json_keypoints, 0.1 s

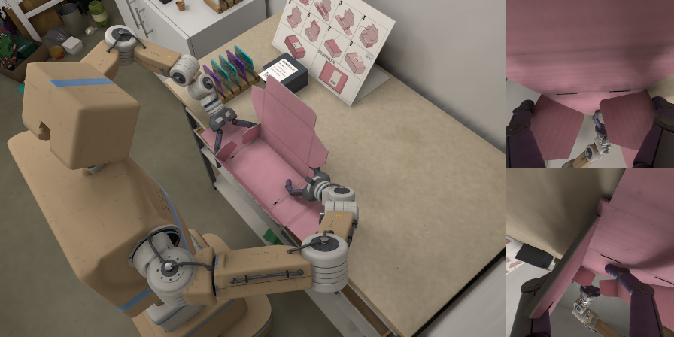R 474 -111 875, 7 84 -54, -94 -13 -32, 46, tips 0 -31 146, 0 31 147. L 406 77 865, 1 -74 -67, 100 1 1, 126, tips 0 94 132, 0 -91 137. Base. Camera 60 -624 1968, 25 48 -84, 79 -60 -11
{"right": {"points": [465.7, -211.7, 939.2, 504.9, -106.5, 885.5, 443.2, -114.9, 864.3], "thumb": [0.0, -30.9, 146.1], "index": [0.0, 31.4, 146.5]}, "left": {"points": [404.4, 165.9, 945.0, 479.2, 77.5, 865.4, 333.1, 76.1, 863.8], "thumb": [0.0, 94.4, 131.8], "index": [0.0, -90.9, 137.1]}, "base": [0.0, 0.0, 0.000]}

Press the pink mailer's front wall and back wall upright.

{"right": {"points": [461.3, -210.0, 926.6, 510.2, -104.6, 874.9, 431.5, -115.1, 847.3], "thumb": [0.0, -27.9, 146.1], "index": [0.0, 53.2, 148.6]}, "left": {"points": [404.8, 164.0, 944.8, 479.1, 75.5, 865.0, 333.0, 74.5, 863.7], "thumb": [0.0, 93.8, 132.9], "index": [0.0, -84.9, 140.3]}, "base": [0.0, -0.1, 0.000]}
